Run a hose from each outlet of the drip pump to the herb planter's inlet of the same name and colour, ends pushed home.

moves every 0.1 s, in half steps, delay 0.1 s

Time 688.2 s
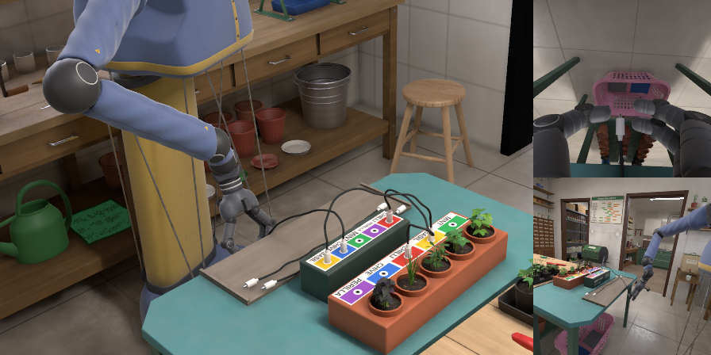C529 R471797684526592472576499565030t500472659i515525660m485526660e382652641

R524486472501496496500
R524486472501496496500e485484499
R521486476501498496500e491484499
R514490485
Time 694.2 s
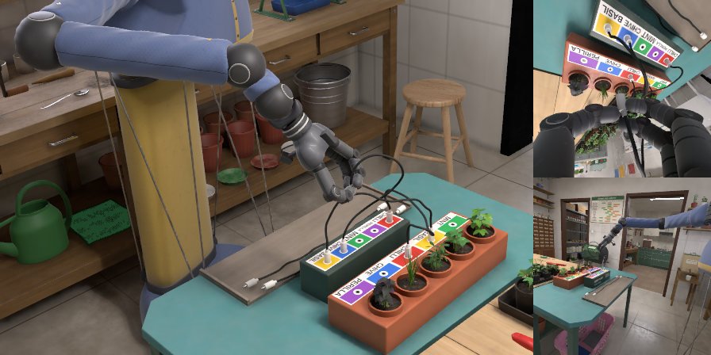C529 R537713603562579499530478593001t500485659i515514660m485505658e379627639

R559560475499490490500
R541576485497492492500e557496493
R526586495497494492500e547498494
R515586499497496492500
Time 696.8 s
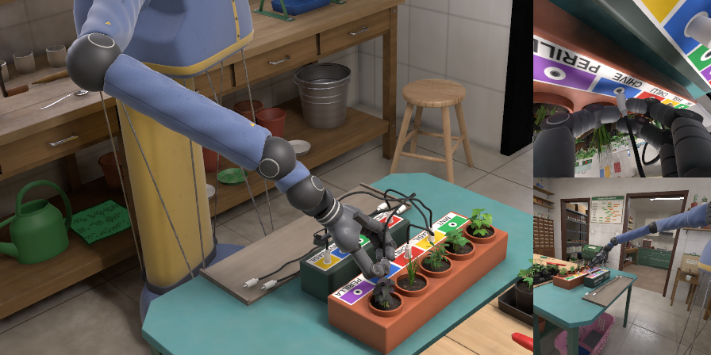C529 R547753599566575505521475595000t500487659i515514661m485502656e399639637

hold
Rt500511493i500487494m500498499
hold
Rt500513492i500485493m500496498
Rt500519487i500479489m500491495
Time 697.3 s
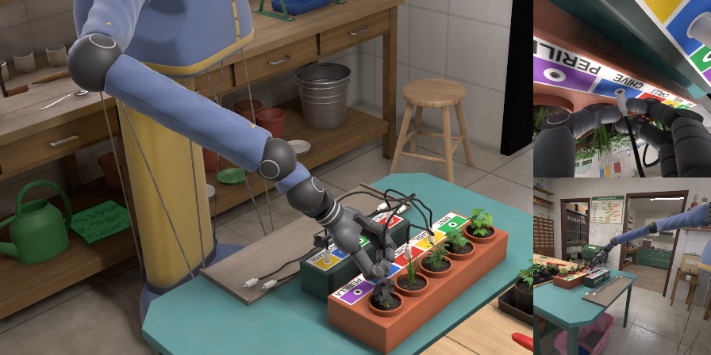C529 R547753599566575505521475595000t500487659i515514661m485499656e399639637

Rt500521485i500477488m500490494
Rt500522484i500477487
Ri500476487m500491493
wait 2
R498508505
R496514506
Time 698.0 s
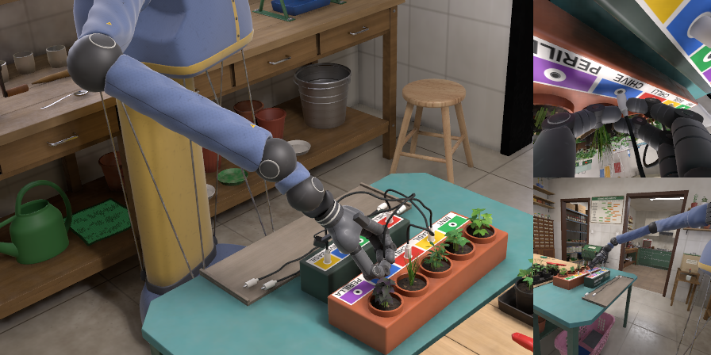C529 R547753599566575505521475595000t500488659i515515661m485499656e399639637

R496514506
hold
hold
R496514506
R496518508
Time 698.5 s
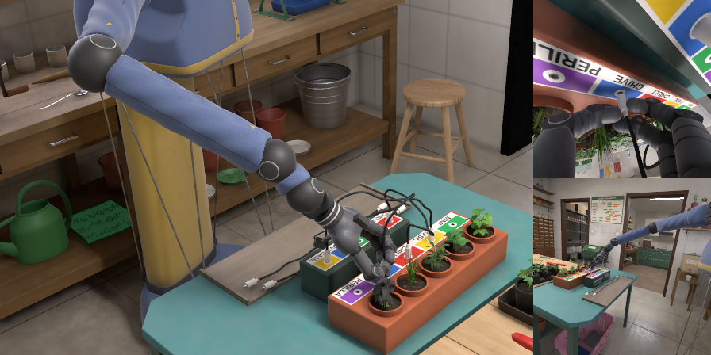C529 R547754599566575505520476595000t500488658i515515661m485499656e399639637

hold
R494516506
hold
hold
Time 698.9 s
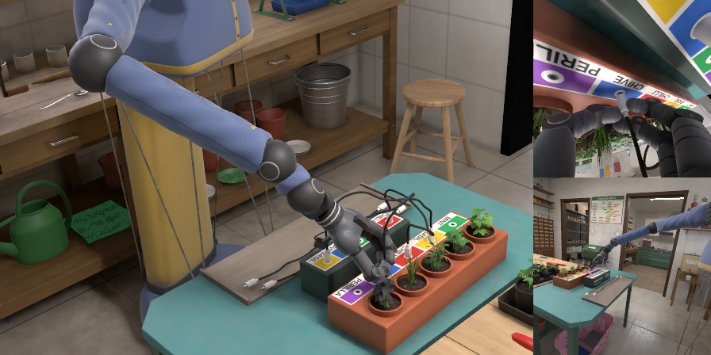C529 R547754599566575505520476595000t500488658i515515661m485499656e399640637

R494518506
R492520507
R492522507
hold
hold
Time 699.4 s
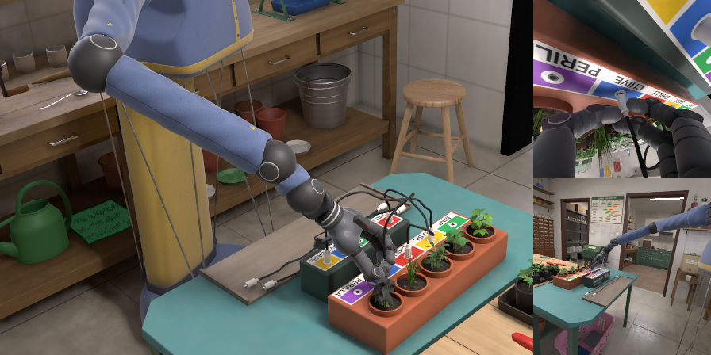C529 R547755600566575505520476595000t500488658i515515660m485499656e400640637

hold
hold
R496504506t500521485i500478489m500491494
R497498503t500516489i500481491m500497497
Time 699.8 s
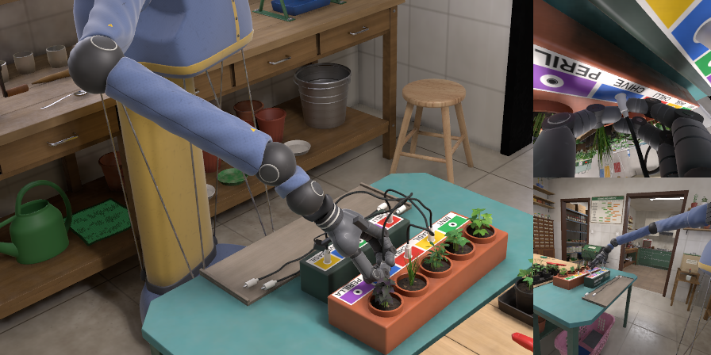C529 R547755599566575505520475595000t500488659i515515660m485499656e399640637

R499496503t500501496i500496497m500512502
Rt500492500i500505500m500521504
Rt500490500i500506500m500520504
Rt500490501i500507501
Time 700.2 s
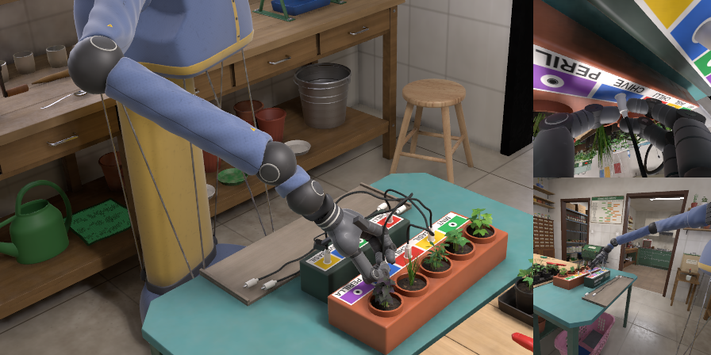C529 R546755599566575505521475595015t500480658i515519660m485517660e399640637

Rt500495501m500506501
Rt500499500i500501500
hold
R499496503t500499500i500501500m500502500
R497494503
R492492503
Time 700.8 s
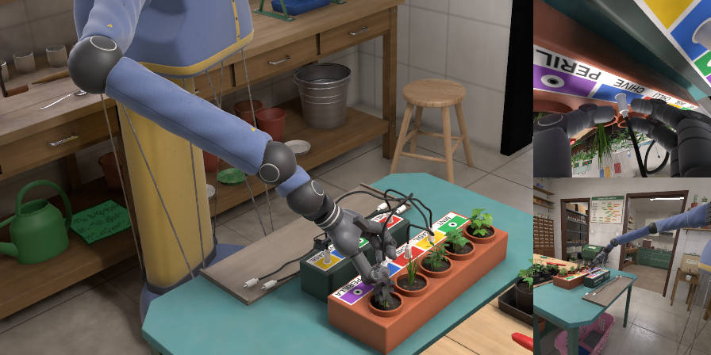C529 R547755599566575505521475595022t500477659i515522660m485521660e399640637

R481486500
R465478497
R445474490
R433476479t500501500i500499500m500499500
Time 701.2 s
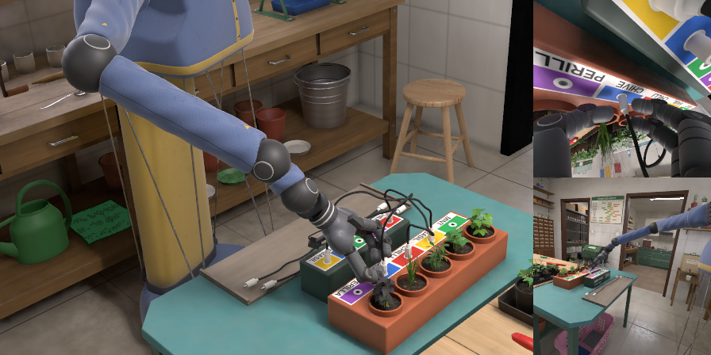C529 R541752599566575505521476595024t500476659i515522661m485523661e392638638

R421478469m500497498e449484505
R420478465m500498499
R422476464t500501500m500499500
R425480469m500499500
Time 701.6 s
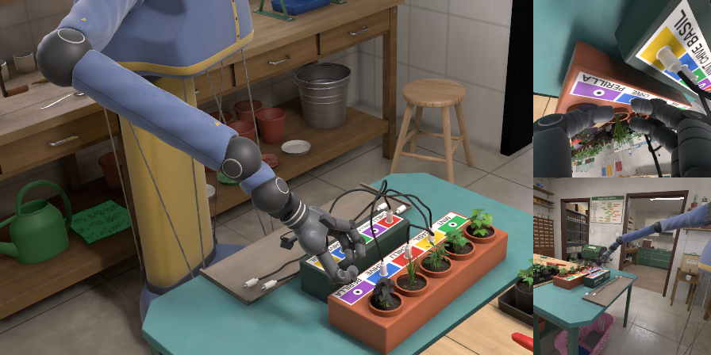C529 R523747591566575505521476595022t500477659i515522661m485522660e379634639

R453486481
R483492495
hold
hold
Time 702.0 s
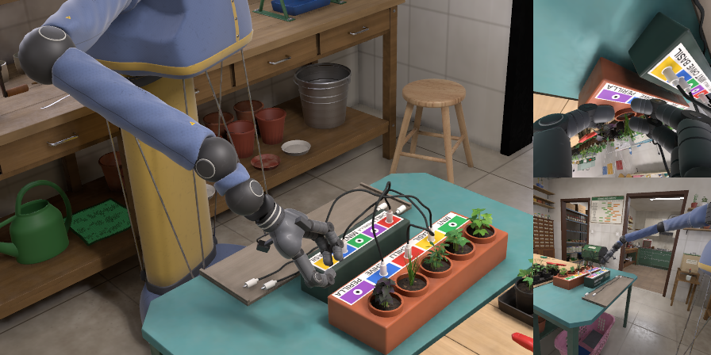C529 R516746588566575505521475595021t500477659i515522661m485521660e375634640

hold
R475462513506516504500
R449430524512532509500
R435422533516544509500
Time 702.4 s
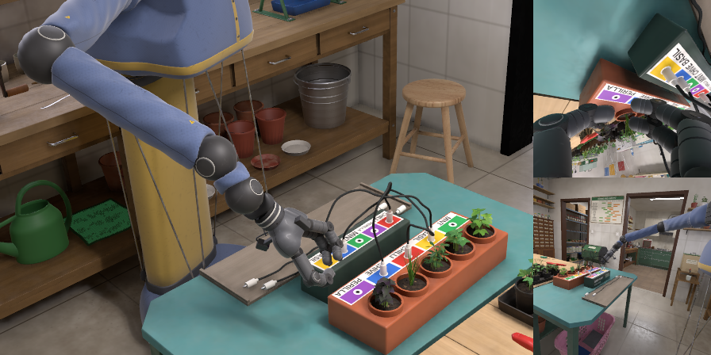C529 R511739589564577500533472590021t500477659i515522661m485521660e366631642

R437440539519550510500
R448464538520554514500
R454482538520554514500
R458496538522554514500
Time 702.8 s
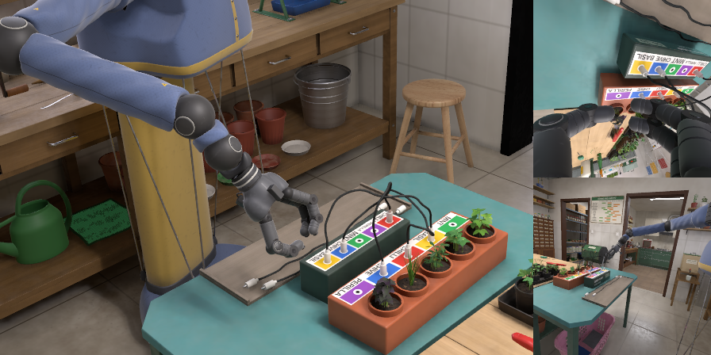C529 R500731596556582489563466570021t500477659i515522661m485521660e354629646

R458500538522554514500
R459502540520556514500e505492496
R458502538520556514500
R460502537520554514500
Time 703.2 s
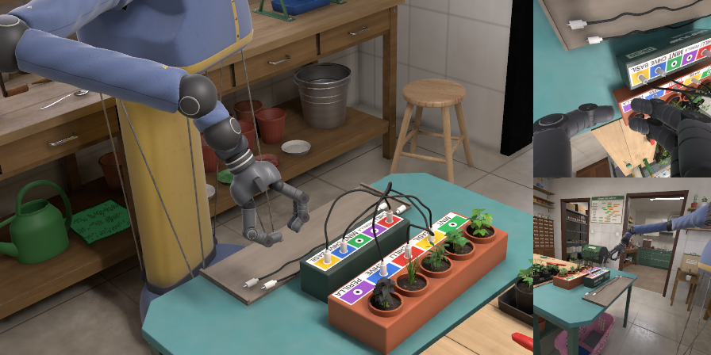C529 R491732603542589481588465533021t500477659i515522661m485521660e352627646

R460506537521554516500
R461510539521556516500
R460520542520556514500
R458538544520554514500
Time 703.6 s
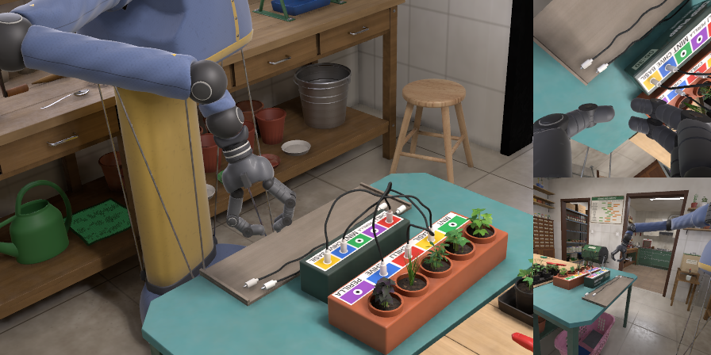C529 R481734611525595481596472490021t500477659i515521661m485521660e356627645

R457556545520550514500
R462574543517542511500e530508489
R471582538513534508500
R481578524508520506500
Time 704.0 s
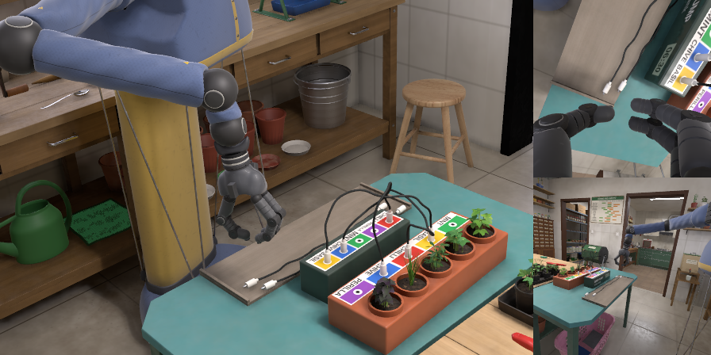C529 R473748620512598487588484454021t500477659i515521661m485521660e361629643

R488570515503508503500
R496542508
R498512505500500500500
R499496503
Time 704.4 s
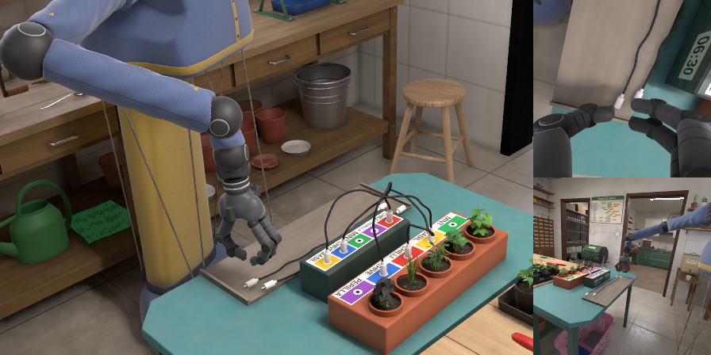C529 R471761622509599489585487448021t500477659i515521661m485521660e364632642

hold
hold
hold
R502518499497504499500
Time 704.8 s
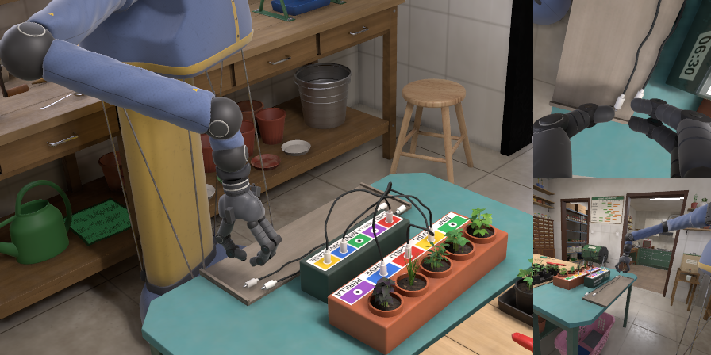C529 R471761622509599489585487448021t500477659i515521661m485521660e364632642

R502538499497506499500
R500544500497506499500
R501538502497504497500
R501528502
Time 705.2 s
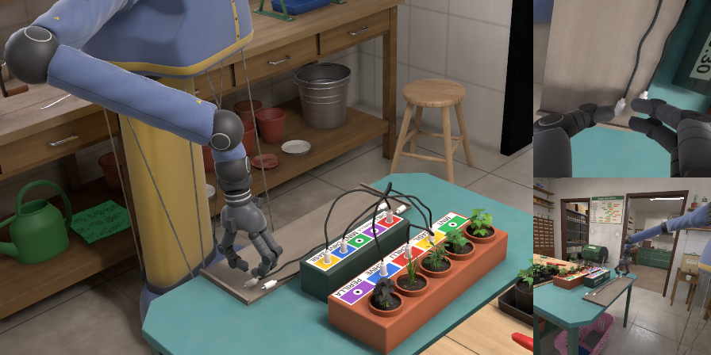C529 R471771621510599487582485445021t500478659i515521661m485521660e367635642

R499520503
R501516502
R499516503
R499508503
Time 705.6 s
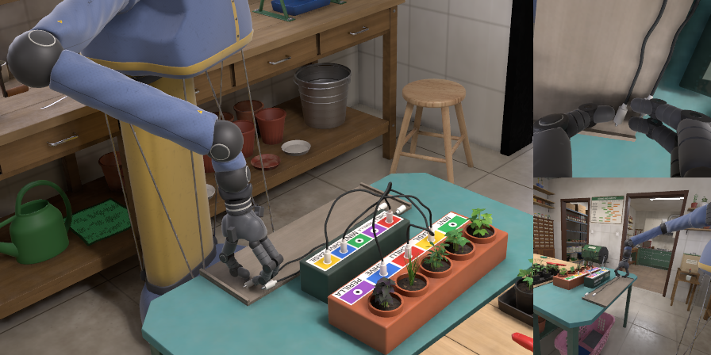C529 R471775621510599487582485445021t500478659i515521661m485521660e368636642

hold
hold
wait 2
R501498502500498500500
R501500502t500504500i500495500m500496500
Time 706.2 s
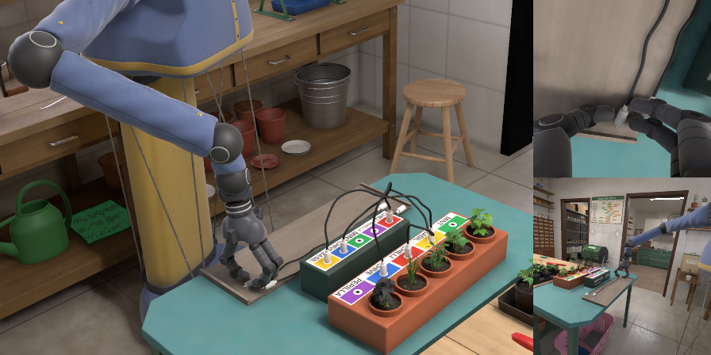C529 R471775621510599487582484445021t500477659i515521661m485521660e368637642

R499500503500498500500t500505500m500495500
Ri500494500m500495500
Rt500503500i500494500m500495500
Rt500503500i500494500m500495500
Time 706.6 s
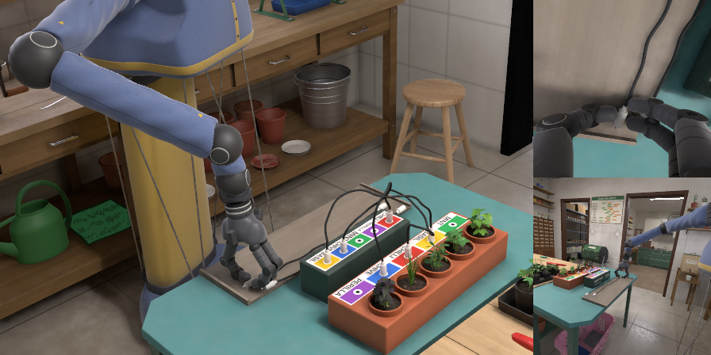C529 R471776621510599487583484446011t500482659i515516661m485516660e368637642

Rt500503500i500494500m500495500
Rt500499500i500494499m500498500
Ri500494499m500500499
Ri500493499
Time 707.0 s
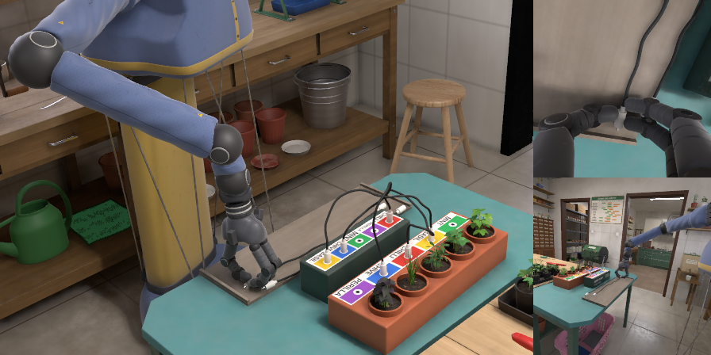C529 R471776621510599487583484446007t500482659i515511661m485513661e368637642

Ri500494499
Ri500494499
Rt500503499i500498498m500499500
Rt500505498i500497498m500497499
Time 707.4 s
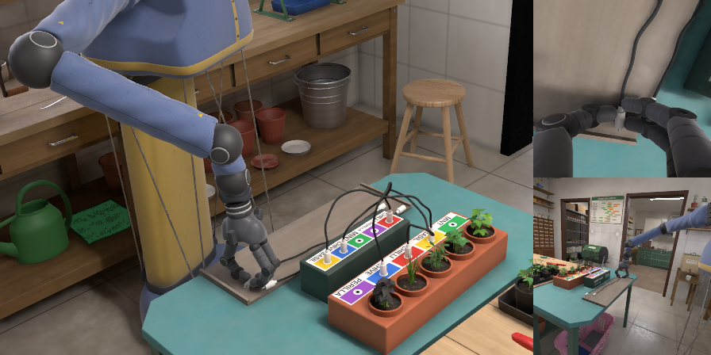C529 R471776621510599487583484446007t500481659i515507661m485514660e368637642

hold
hold
R501500502
R501502502
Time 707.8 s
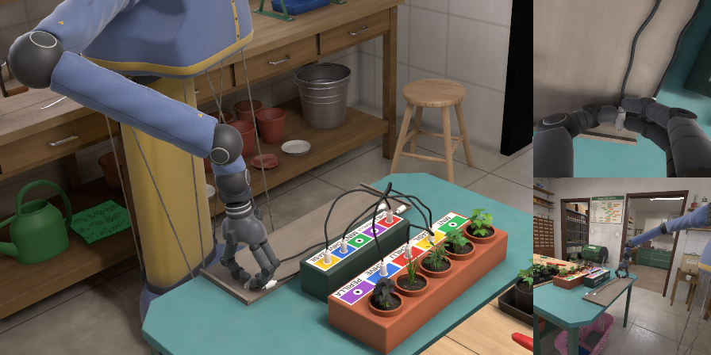C529 R471776621510599487583484446006t500483659i515508661m485514660e368637642

R499504503
hold
R499504503
R499502503e506496498
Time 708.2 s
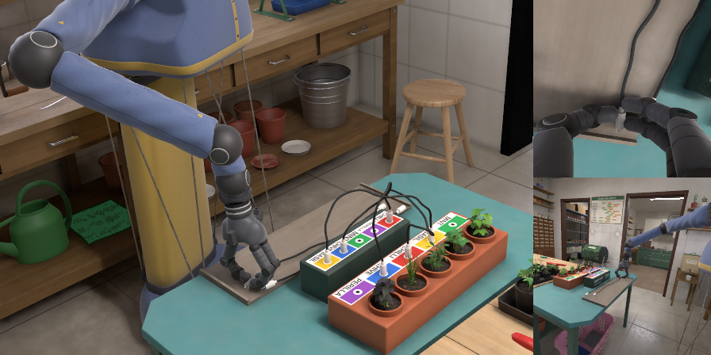C529 R471776621510599487583484446005t500483658i515508661m485513660e368637642

R499492503
R499482503500502500500
R499474503500516500500
R501468502500530500500
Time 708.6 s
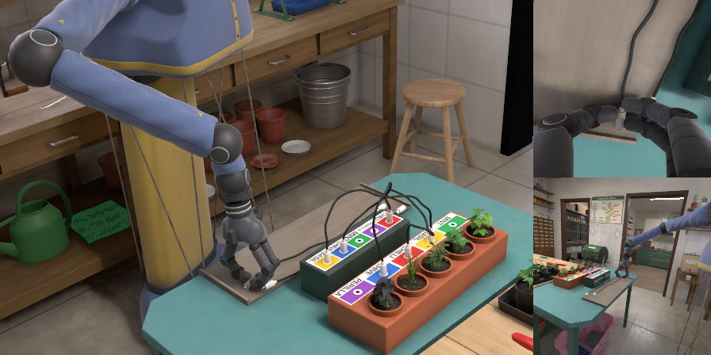C529 R471773621510599487580484442005t500483658i515508661m485513660e368635642

R501468504500536500500
R501470504500536500500
R501480502500522500500
R499492503500508500500
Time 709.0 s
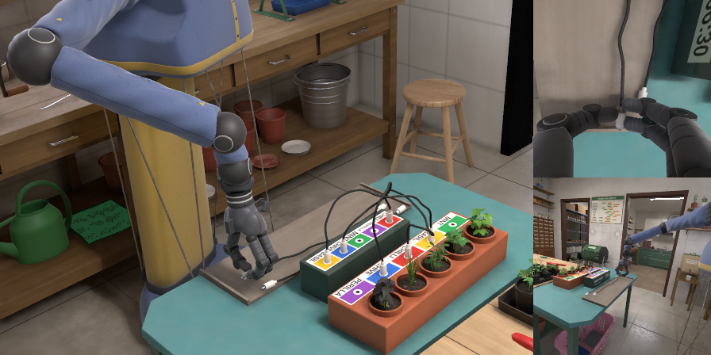C529 R471768621507599485565484426005t500483658i515508661m485513660e368635642

hold
hold
R512456511498508488500
R523416517500516475500
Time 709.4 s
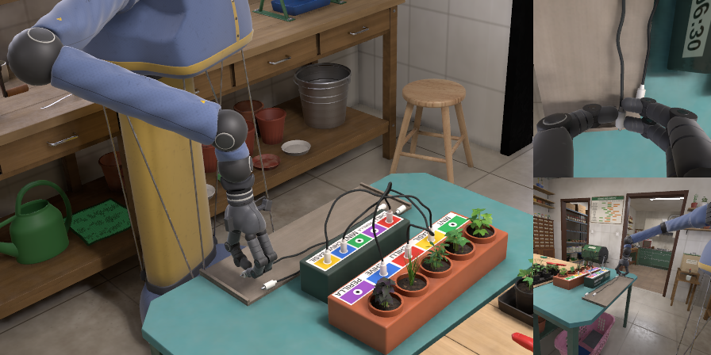C529 R472765622510598484562482423005t500483658i515508661m485513660e365634642

R529402522499522466500
R532414525499524462500
R535438526499526460500
R537460525500526458500
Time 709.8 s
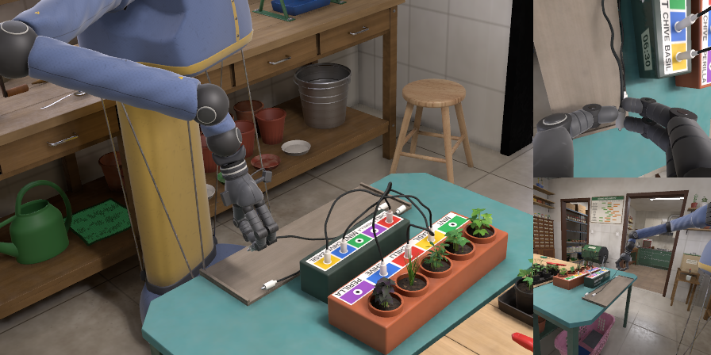C529 R479748626529594481544469416005t500483658i515508661m485513660e350631648

R538478525500526458500
R538486525499526456500
R538494529499526456500
R536496530499526456500
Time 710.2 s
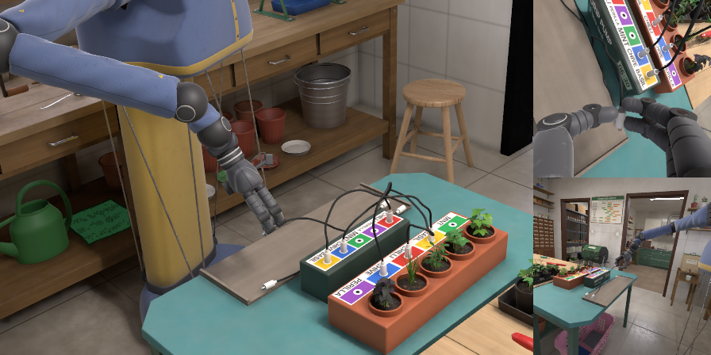C529 R488744630551581472515460410005t500483658i515508661m485513660e342631651

R537498527499528456500
R537500527497528456500
R537500527497526456500
R535500526498524458500e541534483
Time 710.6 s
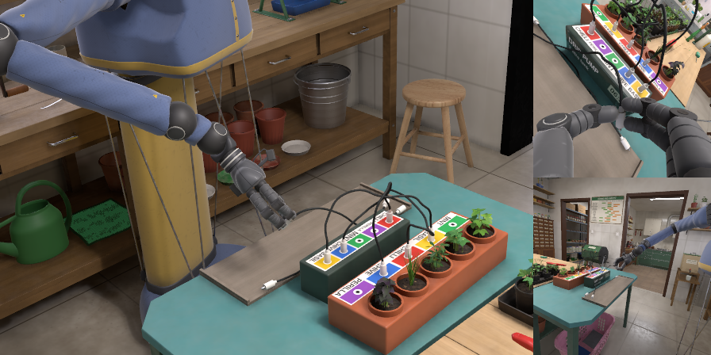C529 R498743636568560458480460410005t500483658i515508661m485513660e344634650

R532500525497524461500e560540477
R531500523497524461500
R531500523497524463500
R531502523496524463500
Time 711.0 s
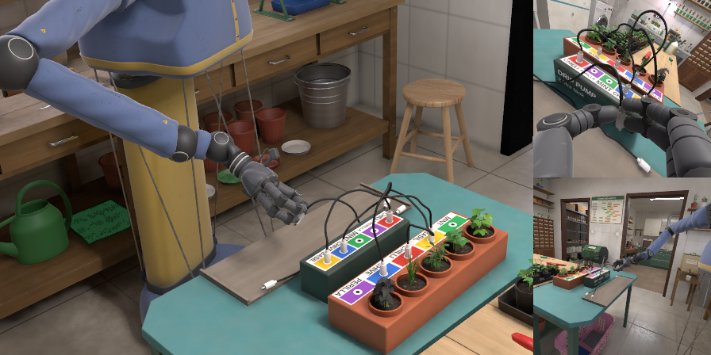C529 R505743640573541446455469416005t500483658i515508661m485513660e358644646

R534502524496524463500
R535502526497524463500
R535502526497526463500
R528504520496522470500
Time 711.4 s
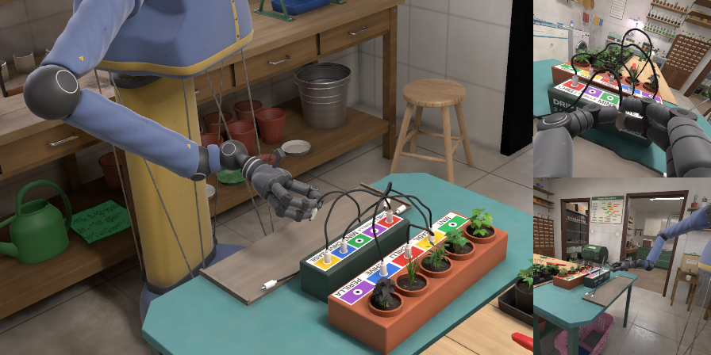C529 R513742645571522433435484426005t500483658i515508661m485513660e379665644

R521504512495516480500e547590524
R518500509497512484500e511580530
R515502507497510486500e495578534
R517500505498508488500e487576536
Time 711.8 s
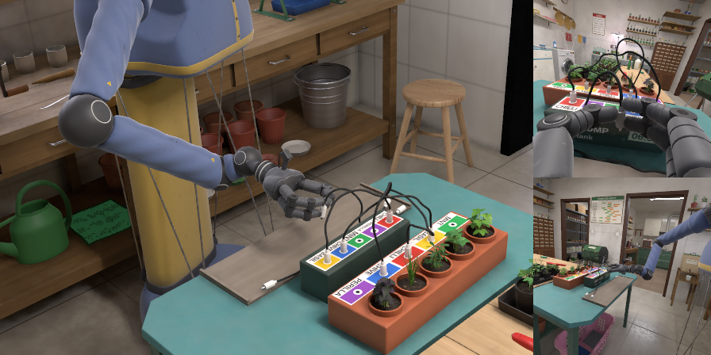C529 R516742646567513427428491431005t500483658i515508661m485513660e385682650

R518500504498508488500e486574539
R516498503498508488500e489568540
R523502492499508490500e497558535
R532504478499506490500e506548528
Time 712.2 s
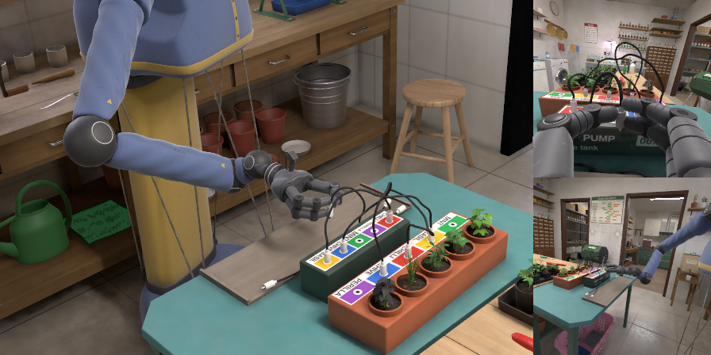C529 R521743645563506423423497437005t500483658i515508661m485513660e383697658

R536504470499504492500e505534520
R534504469e499522515
R529502468e494516513
R528502467e493514511
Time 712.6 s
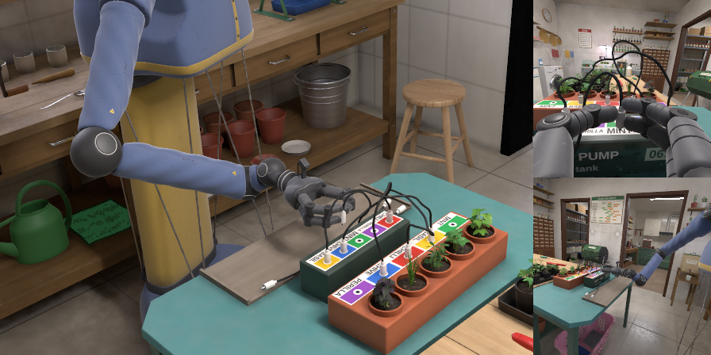C529 R528744638562504421421500438005t500483658i515508661m485513660e383704662

R529504468e499508504
R529504468
R520500478
hold
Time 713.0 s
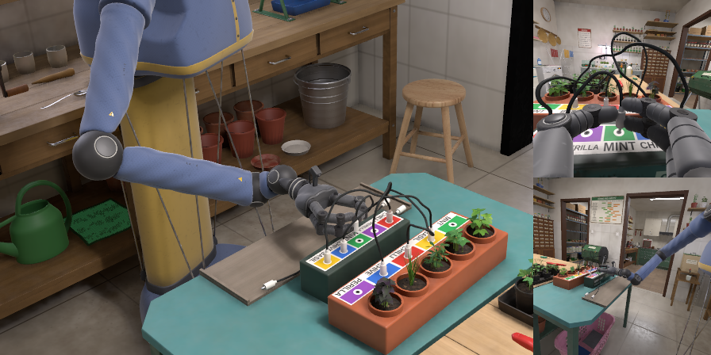C529 R534746631562504421421500438005t500483658i515508661m485513660e385705663

Rt500504498i500495497
Rm500496498
Rt500505498
Ri500494497
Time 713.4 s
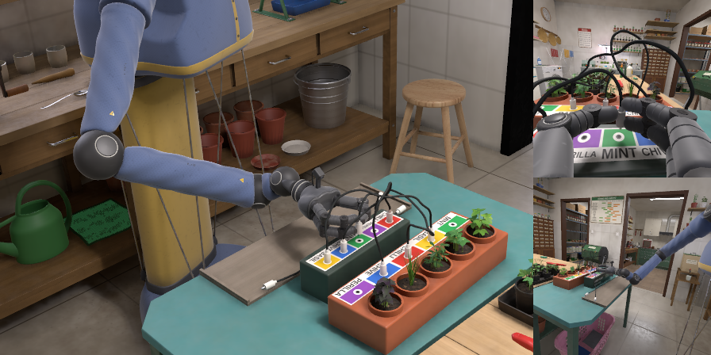C529 R534746630562504422422500438005t500483658i515508661m485513660e384705663

R501500502t500506497i500494496m500495498
R503506503499500503500
R503510503
R501508504501500502500
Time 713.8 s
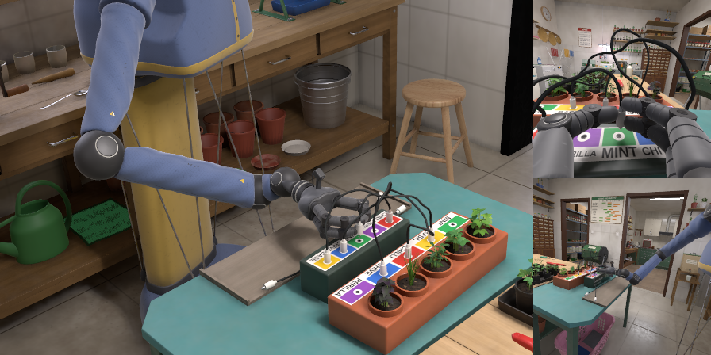C529 R535748630562504422422499438005t500483658i515508661m485513660e385706663

R501504502
hold
hold
R499496504
